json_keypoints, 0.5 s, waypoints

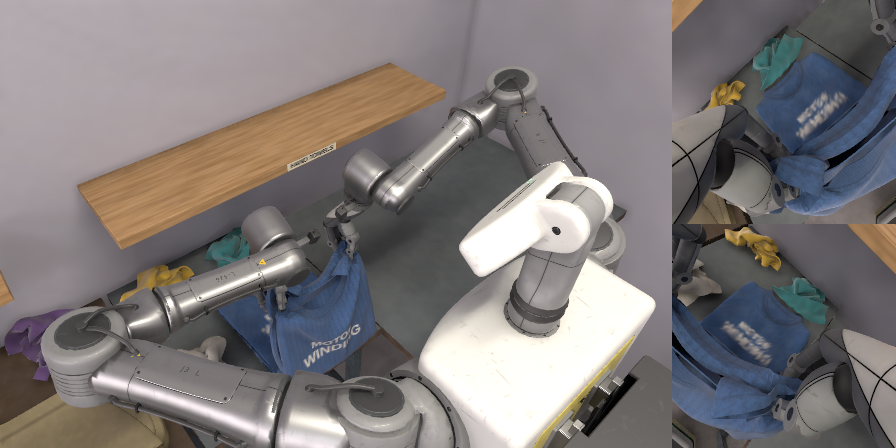R 511 -96 298, -38 -4 -93, 92 12 -38, 0, tips 18 49 131, 26 64 135, 6 64 135, -11 59 132. L 509 101 280, -37 5 -93, -92 12 38, 2, tips 17 -43 134, 26 -59 136, 8 -62 137, -11 -53 132. Base. Camera -101 453 1139, 57 -47 -67, -64 -77 0
{"right": {"points": [555.9, -90.6, 409.5, 501.5, -97.1, 302.3, 519.8, -94.8, 294.7], "thumb": [18.5, 48.6, 131.5], "index": [26.4, 64.1, 135.2], "middle": [5.5, 63.9, 135.5], "ring": [-11.3, 58.5, 131.8]}, "left": {"points": [554.2, 94.5, 391.3, 499.3, 101.8, 284.3, 519.2, 99.3, 276.1], "thumb": [17.2, -42.6, 134.2], "index": [26.2, -59.2, 135.6], "middle": [8.0, -61.7, 136.7], "ring": [-11.2, -53.4, 131.6]}, "base": [0.0, 0.0, 0.000]}

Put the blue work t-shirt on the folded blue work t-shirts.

{"right": {"points": [706.6, -90.0, 292.7, 658.4, -95.5, 182.5, 677.2, -93.2, 176.0], "thumb": [21.5, 76.6, 116.5], "index": [21.9, 43.0, 126.2], "middle": [5.5, 51.7, 129.7], "ring": [-11.3, 57.5, 130.8]}, "left": {"points": [695.6, 99.0, 282.1, 644.5, 105.0, 173.3, 663.1, 102.7, 166.3], "thumb": [22.3, -79.9, 115.1], "index": [20.7, -37.9, 125.0], "middle": [5.9, -46.3, 128.9], "ring": [-11.1, -52.8, 130.9]}, "base": [0.0, -0.2, 0.000]}
